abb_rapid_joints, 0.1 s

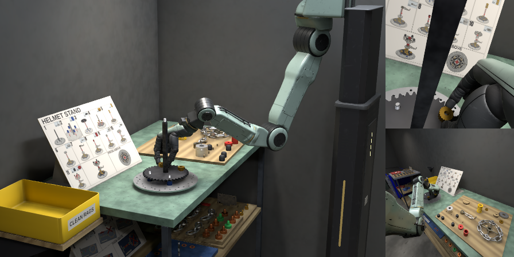R joints -59 20 102 -32 -91 67, 481 474 65, 11 29 -95, 98 -22 4, 9, tips 14 38 147, 20 79 150, 8 54 76, -14 51 67. Torso joints 627. Camera -607 2163 763, 48 -84 -27, -87 -49 0
MoveAbsJ [-58.7,20.3,101.6,-31.5,-91.1,67.3], vmax, fine, tool0;
g_MoveTo 9.3;
Set_thumb [13.8,38.1,147.1];
Set_index [20.3,78.7,150.3];
Set_middle [8.4,54.1,75.8];
Set_ring [-13.5,51.3,67.0];
Set_torso [627.4];

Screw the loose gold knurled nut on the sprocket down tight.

MoveAbsJ [-54.8,19.6,103.9,-21.1,-86.8,47.2], vmax, fine, tool0;
g_MoveTo 10.0;
Set_thumb [13.8,35.6,147.1];
Set_index [20.8,76.7,149.3];
Set_middle [8.4,54.3,75.6];
